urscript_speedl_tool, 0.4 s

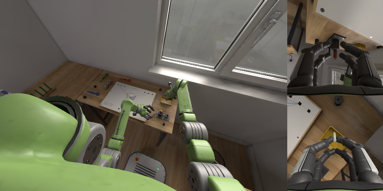R 218 718 508, -11 95 31, 94 0 34, 3, tips 19 -10 146, 18 9 147, -18 5 145, -18 -5 145. L 68 731 356, 70 71 12, -17 0 99, 24, tips 18 20 147, 18 -20 147, -18 -20 147, -18 20 147. Base. Camera 805, 0 81 59, 100 0 0

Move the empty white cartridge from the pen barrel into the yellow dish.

speedl(in_tool([-0.017, -0.001, 0.057, 0.00, 0.00, 0.00]), a=5) # right
rq_move(255) # right
set_thumb([0.000, -0.010, 0.005]) # right
set_index([0.000, 0.013, 0.008]) # right
set_middle([0.000, 0.010, 0.008]) # right
set_ring([0.000, -0.010, 0.008]) # right
speedl(in_tool([0.000, 0.000, 0.000, 0.00, 0.00, 0.00]), a=5) # left
rq_move(207) # left
set_thumb([0.000, 0.000, 0.000]) # left
set_index([0.000, 0.000, 0.000]) # left
set_middle([0.000, 0.000, 0.000]) # left
set_ring([0.000, 0.000, 0.000]) # left
set_base([0.000, 0.000, 0.000])
